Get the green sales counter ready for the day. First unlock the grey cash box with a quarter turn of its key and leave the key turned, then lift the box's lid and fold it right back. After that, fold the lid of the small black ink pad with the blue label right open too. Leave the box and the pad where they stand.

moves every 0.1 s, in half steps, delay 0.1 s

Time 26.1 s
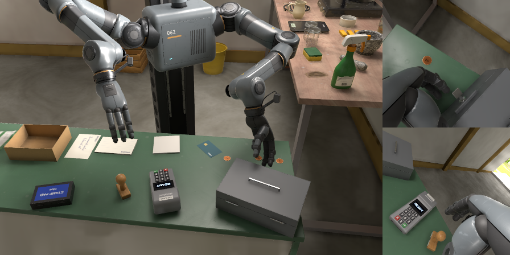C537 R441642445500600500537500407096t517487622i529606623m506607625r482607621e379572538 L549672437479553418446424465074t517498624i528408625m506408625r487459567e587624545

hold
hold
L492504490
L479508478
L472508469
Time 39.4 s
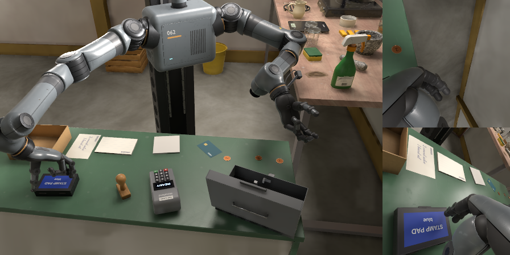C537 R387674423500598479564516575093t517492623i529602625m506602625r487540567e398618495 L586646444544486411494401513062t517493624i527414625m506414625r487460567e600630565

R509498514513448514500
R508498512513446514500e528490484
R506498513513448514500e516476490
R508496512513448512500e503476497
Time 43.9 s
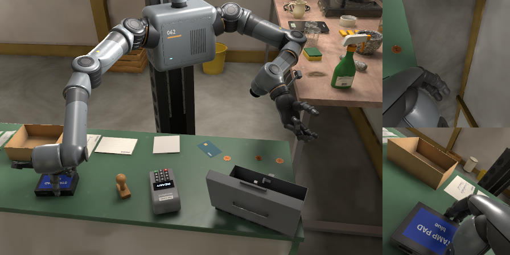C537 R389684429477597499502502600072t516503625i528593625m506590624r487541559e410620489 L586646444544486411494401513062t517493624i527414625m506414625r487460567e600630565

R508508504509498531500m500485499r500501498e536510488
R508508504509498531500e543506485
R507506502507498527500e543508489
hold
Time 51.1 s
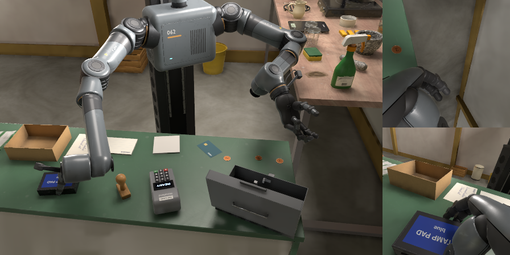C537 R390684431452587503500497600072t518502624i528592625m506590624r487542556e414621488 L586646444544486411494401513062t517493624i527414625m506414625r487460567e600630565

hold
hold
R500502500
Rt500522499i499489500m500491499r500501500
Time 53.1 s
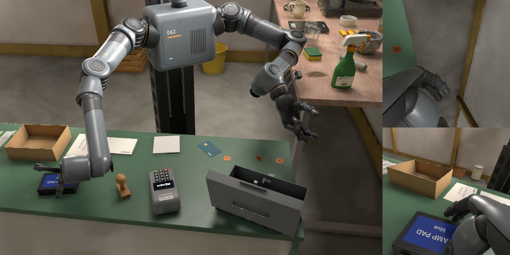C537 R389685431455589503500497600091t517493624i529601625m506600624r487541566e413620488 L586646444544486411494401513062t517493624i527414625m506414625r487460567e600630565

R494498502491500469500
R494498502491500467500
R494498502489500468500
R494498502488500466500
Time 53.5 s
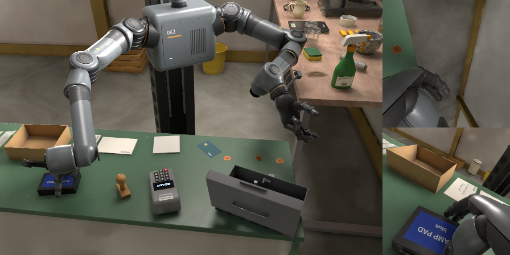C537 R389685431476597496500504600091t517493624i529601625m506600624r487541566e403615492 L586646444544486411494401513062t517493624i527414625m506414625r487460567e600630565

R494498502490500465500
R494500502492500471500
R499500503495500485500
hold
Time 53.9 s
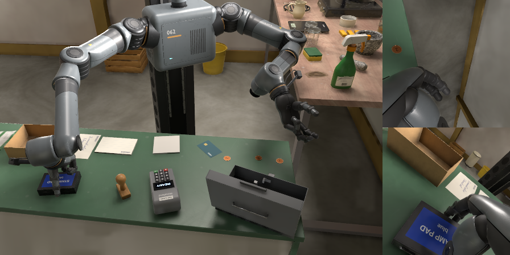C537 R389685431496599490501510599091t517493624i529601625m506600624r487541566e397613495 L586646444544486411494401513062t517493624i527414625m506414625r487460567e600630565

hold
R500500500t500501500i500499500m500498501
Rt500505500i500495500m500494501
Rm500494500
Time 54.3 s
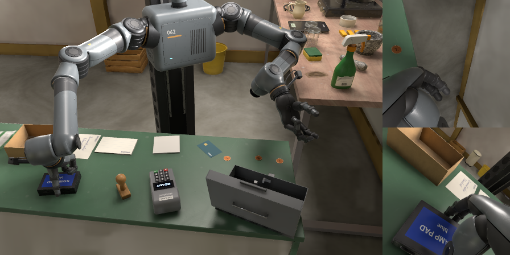C537 R389685431496599490501510599087t517495624i528599625m506599625r487541566e397613495 L586646444544486411494401513062t517493624i527414625m506414625r487460567e600630565

Rt500504500i500496500
Rt500504500i500496500m500496500
Rt500504500i500496500m500495500
Ri500496500m500495500
Rt499499500i500501500m500495500
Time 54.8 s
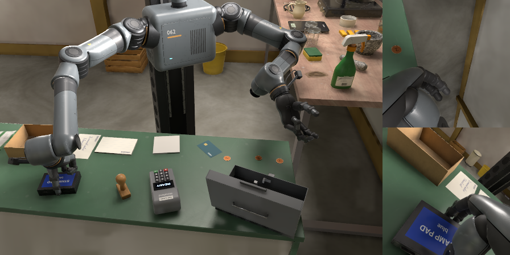C537 R389685431496599490501510599076t517500624i528593625m506592625r487541566e397613495 L586646444544486411494401513062t517493624i527414625m506414625r487460567e600630565

Rt500508501i500497500m500497500
Rt500522500i499491500m500492499r500500497
Rt502535498i499484500m500487498
R502498499501500510500m500485498
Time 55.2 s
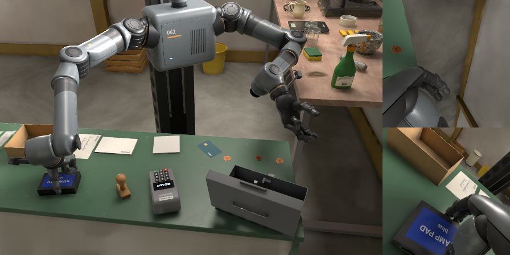C537 R389685431496599490501510599072t517503624i528591625m506591624r487541564e397613495 L586646444544486411494401513062t517493624i527414625m506414625r487460567e600630565

R506498500504498524500t502533497i499483500m500482498r500500497
R509500501507498532500
R509504501508500535500m500483498r500500497
R509506501511500537500r500500497
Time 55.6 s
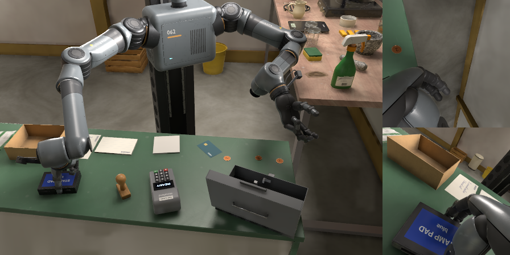C537 R389685431475597494499506600071t517502624i528591625m506590624r487541561e401614493 L586646444544486411494401513062t517493624i527414625m506414625r487460567e600630565

R509506501510498535500e540510480
R507508502509496537500t503534497i499484500r500501497
R507508502509496537500
R507508502507498525500
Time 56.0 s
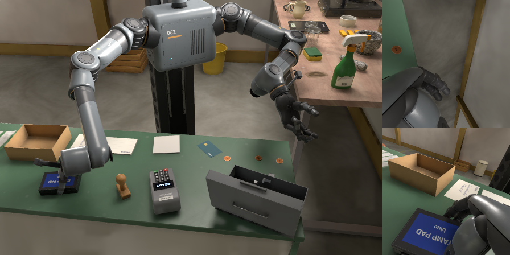C537 R390684432452588498496500600072t518502624i528591625m506589624r487541558e409617489 L586646444544486411494401513062t517493624i527414625m506414625r487460567e600630565

hold
R496510501504500505500t499534497m500486499r500501499
hold
Rt499531498i499485500m500487499
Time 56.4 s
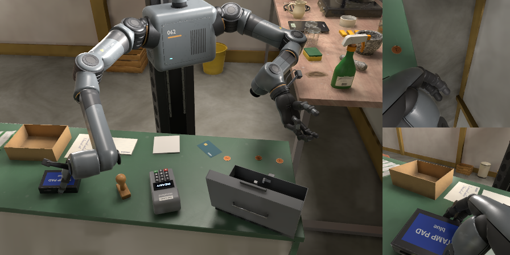C537 R391684432448585498496499600072t519502624i528592625m506589624r487542557e410617489 L586646444544486411494401513062t517493624i527414625m506414625r487460567e600630565

Rt499514500i500493500m500494499
R500506500503500501500t501500500i500501500m500500499r500499501
R500504500t500499500m500501500
R501500502500500500500t500499500i500502500m500502500
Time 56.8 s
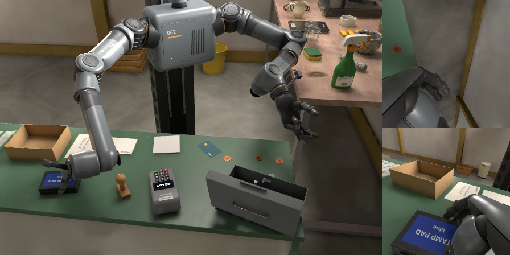C537 R391685431448585498496499600075t519500624i528594625m506590624r487542557e410617489 L586646444544486411494401513062t517493624i527414625m506414625r487460567e600630565

R501494502499500496500t500499500i500502500m500502500
R498488501497500492500t500497500i500504500m500504500
R496478501496500482500t499491499i501508500m500512500r500499504
R492470501494500470500t499489498i501510499m500515500r500499505
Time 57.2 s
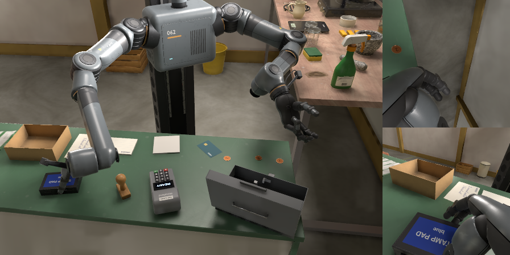C537 R391682432454589497495501600084t519496624i528598625m506595624r487541558e406615490 L586646444544486411494401513062t517493624i527414625m506414625r487460567e600630565

R487464500494498464500t499491498m500512500r500499506
R487464500493498462500i500504499r500500505
R488464502493500462500t499498500r500500504
R488468502493500462500
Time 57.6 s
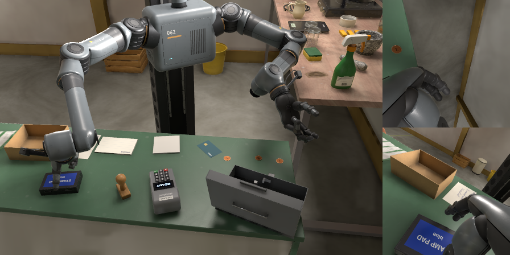C537 R389675432479598492496507600096t518487622i529606623m506607624r487540565e397608495 L586646444544486411494401513062t517493624i527414625m506414625r487460567e600630565

R492476501495500472500
Rr500500501
hold
hold
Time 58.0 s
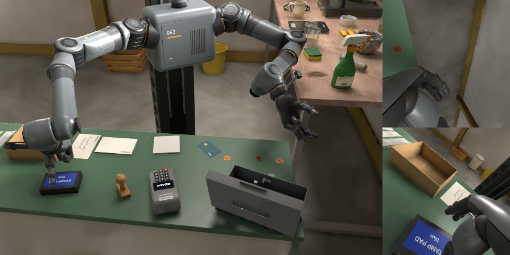C537 R389672432492599490497510599096t517487622i529606623m506607624r487540566e395606497 L586646444544486411494401513062t517493624i527414625m506414625r487460567e600630565

hold
hold
Rr500499508
Rr500503529
Rr498531551
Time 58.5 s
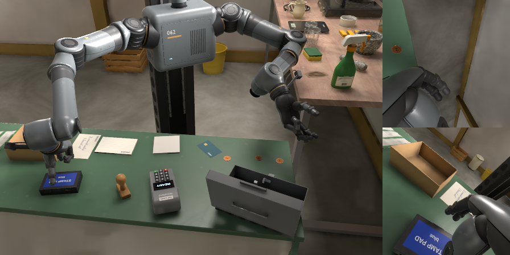C537 R389672432491599490497510599096t517487622i529606623m506607624r487538576e395606497 L586646444544486411494401513062t517493624i527414625m506414625r487460567e600630565

Rr496558546
Rr495559526
Rr496541505
Rr498518498
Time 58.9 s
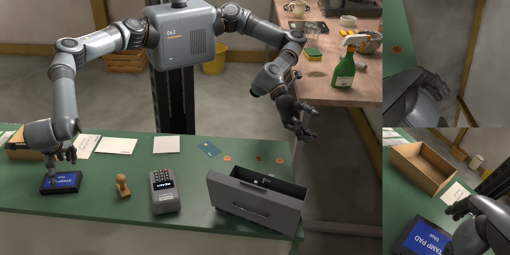C537 R389672432491599490497510599096t517487622i529606623m506607624r483599622e395606497 L586646444544486411494401513062t517493624i527414625m506414625r487460567e600630565

R500500500t500503501i500499500m500498500r500503499
R500514500t500501500m500499500r500498499
R502534499500498500500t500510503i499493503m500494501
R504546499t500503501i500496501m500496500
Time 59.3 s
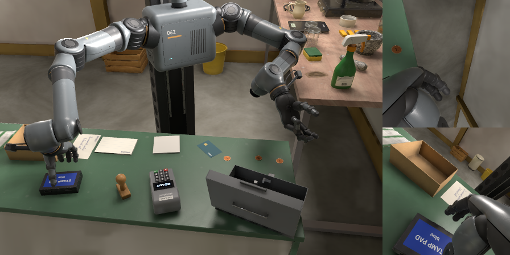C537 R389676431492599490496510599096t517490623i529604624m506605624r482602621e395608497 L586646444544486411494401513062t517493624i527414625m506414625r487460567e600630565

R504548501
R504540501
R503528501
R502514499
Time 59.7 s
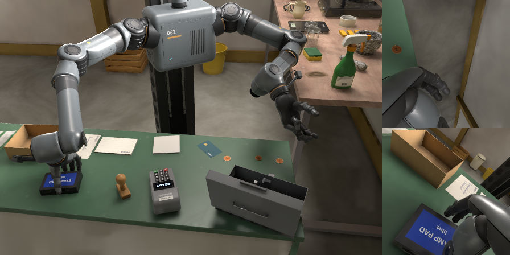C537 R390684431491599490496510599092t517492623i529601625m506602624r483602621e397612496 L586646444544486411494401513062t517493624i527414625m506414625r487460567e600630565

R500504500
hold
Ri500498500m500498500r500499500
Rt500504500i499494500m500494500r500495500
hold
Rt500505500i500495500m500494500r500495500
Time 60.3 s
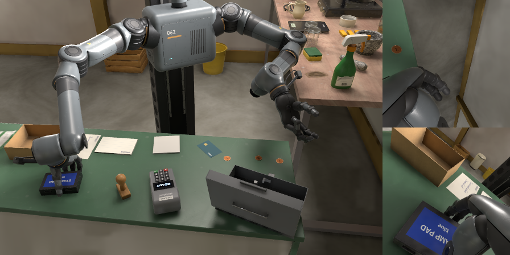C537 R390685431491599490496510599087t517494624i528597625m506598624r483599621e397612496 L586646444544486411494401513062t517493624i527414625m506414625r487460567e600630565

Rt500504500i500495500m500495500r500495500
Rt500505500i499495500m500495500r500495500
Rt500505500i499495500m500495500r500495500
Rt499499500i500500501m500495500r500495500
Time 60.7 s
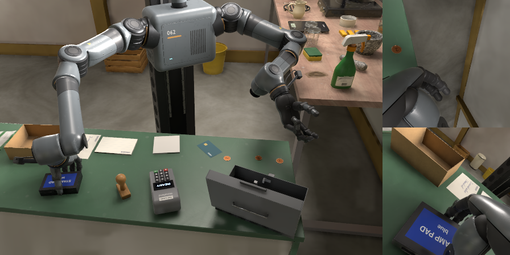C537 R390685431491599490496510599076t517499624i528592625m506592624r483593621e397612496 L586646444544486411494401513062t517493624i527414625m506414625r487460567e600630565

Ri500501500m500495500r500495500
Rt500504500i500497500m500500501r501494500
Rt501519501i499490500m500498500r500496500
Rt501532499i499484500m500495500
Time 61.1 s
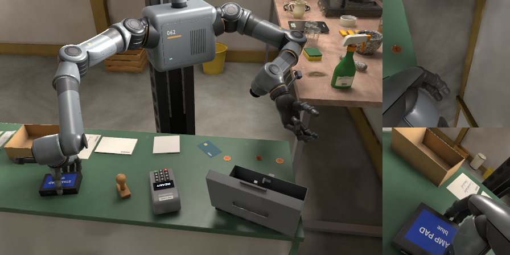C537 R390685431491599490496510599075t517498623i528591625m506589625r484588621e397612496 L586646444544486411494401513062t517493624i527414625m506414625r487460567e600630565

Rt502536498i499482500m500491499r500496500
R502500499501498508500i499481500m500491499
R504500501504498518500t502534497i499481499m500490499
R506500500508500523500e528502482
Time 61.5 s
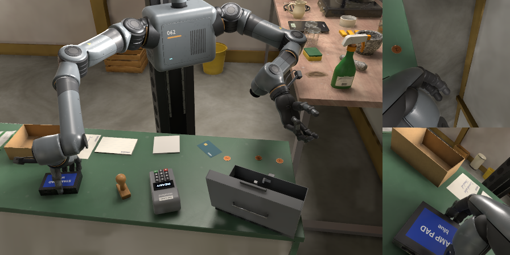C537 R390685431488599490495509599071t517501624i528590625m506589625r484589621e398613495 L586646444544486411494401513062t517493624i527414625m506414625r487460567e600630565

R508502497510500524500r500495500
R508502497511498526500
R506504498511498526500
R506504500509498526500
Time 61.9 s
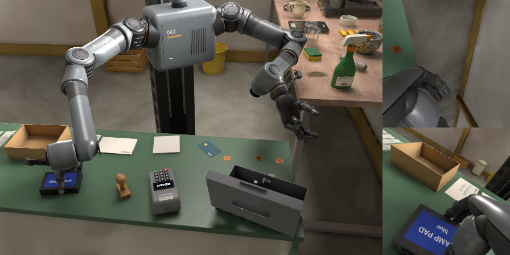C537 R391684431471596496493502600071t517501624i527590625m506588624r484589621e405615491 L586646444544486411494401513062t517493624i527414625m506414625r487460567e600630565

R506504500509496526500
R504504501507496521500
hold
R500504500501500504500
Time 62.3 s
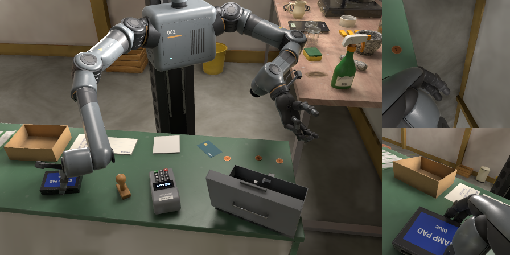C537 R391684431457590500491496600072t518501624i527590625m506588624r484589620e409617489 L586646444544486411494401513062t517493624i527414625m506414625r487460567e600630565

hold
hold
Lt508496501i501494499m500498500
Lt536476498i502478495m500488500r500501510
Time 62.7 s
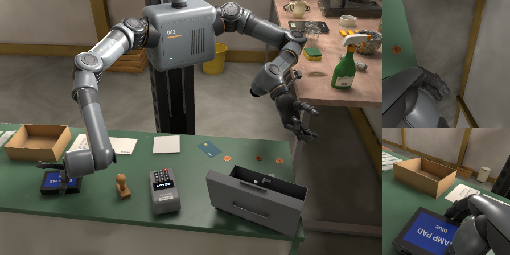C537 R391684431457590500492496600072t518501624i527590625m506588624r484589620e410617489 L586646444544486411494401513063t518492624i527413625m506414625r487460567e600630565

R498506501 Lt554452483i504462487m500465498r500485539
Lt547432465i505455477m500447486r496440552
Lt512426454i504465478m500452481r491399522
Lt486445464m500471483
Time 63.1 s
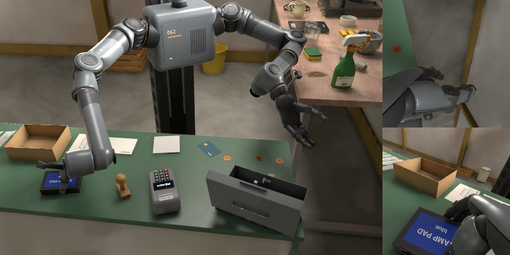C537 R391684431457590500492496600072t518501624i527590625m506588624r484589620e410617489 L586646444544486411494401513046t578428594i532366605m506363615r483409621e600630565

Lt480469480i501492491m500488490
Lt488489494m500493494
Lt496497498m500495495r499493493
R498504501501502497500 L490500501500502500500i500499499m500496496
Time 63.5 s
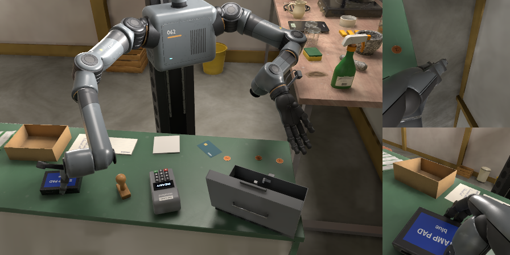C537 R391684431457590500492496600072t518501624i527590625m506588624r484589620e410617489 L586646444544486411494401513027t559397574i533358596m506349603r479360601e600630565

R496504501499502490500t500535497i499481499r500495500 L476498504498506501500
R495504504496504482500 L453496510498512501500
R496504506491510475500 L429492514496518499500
R500502506489516474500 L411492518494522500500
